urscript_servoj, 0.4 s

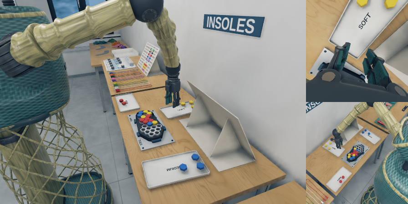R joints 112 22 37 96 -67 -47 33, 764 -127 95, -2 -1 -100, 37 -93 0, 48. Torso joints 808. Base. Camera 329 -1034 641, 28 84 -47, 94 -34 -4
servoj([1.9499, 0.3837, 0.6403, 1.6750, -1.1702, -0.8217, 0.5725])
rq_move(146)
set_torso([0.808])
set_base([0.000, 0.000, 0.0000])

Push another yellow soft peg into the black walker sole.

servoj([1.8441, 0.3017, 0.7179, 1.3781, -1.0681, -0.9248, 0.4630])
set_torso([0.807])
set_base([0.000, 0.000, -0.0002])
